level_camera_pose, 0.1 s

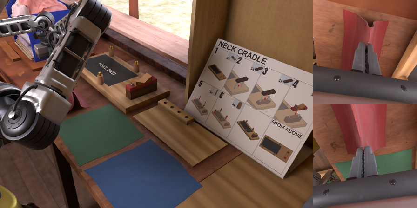R -318 538 913, 0 100 0, 81 0 59, 2. L -415 539 1045, -1 100 0, 81 1 59, 2. Base. Camera 1517, 1 56 83, 100 -1 0
R421634478500600500581500559002 L396635511499600500581501559002 B500500500

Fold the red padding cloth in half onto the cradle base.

R421631478500600499581500559000 L396631512499600500581501559005
